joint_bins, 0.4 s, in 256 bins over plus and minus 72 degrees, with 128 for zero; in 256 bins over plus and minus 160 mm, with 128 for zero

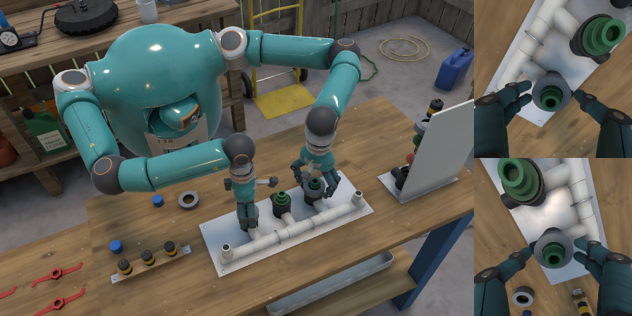R joints 102 18 -61 75 79 -99 96, 484 91 919, 1 1 -100, 94 -33 1, 65, tips 0 -41 145, 12 41 146, -12 40 147. L joints 81 77 -54 106 -88 92 -97, 482 290 919, 0 -2 -100, -82 -57 1, 65, tips 0 42 145, 12 -41 147, -12 -41 146. Torso joints 434. Base. Camera 1011 -71 1725, -65 19 -73, 37 93 -9

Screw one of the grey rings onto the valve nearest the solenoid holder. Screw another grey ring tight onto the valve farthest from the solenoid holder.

129 130 126 129 130 130 43 131 128 128 128 128 128 128 128 128 128 128 127 128 127 127 129 211 132 128 128 128 128 128 128 128 128 128 128 128 128 128
